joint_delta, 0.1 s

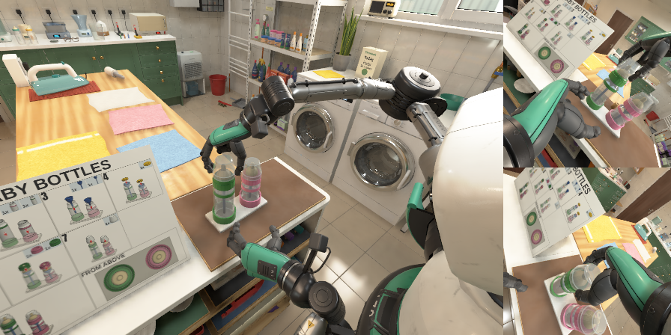R joints 127 50 -106 111 88 -58 36, 520 -99 1057, 1 1 -100, 88 47 2, 51, tips 15 13 124, 24 80 125, 6 78 125, -10 43 56, -22 42 51. L joints 36 25 -79 137 -37 -90 144, 389 -65 960, 62 -71 -34, -75 -66 0, 70, tips 15 -5 125, 24 -90 126, 6 -90 126, -10 -41 66, -22 -39 60. Torso joints 229. Base. Camera 198 234 1420, 46 -64 -61, -78 -62 6

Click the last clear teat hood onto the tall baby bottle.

R494502492505488511506485t502525495i498487498m500489498r500500500l500500500 L500500500500500500500499t500501500i500500500m500500500r500500500l500500500 B500500500
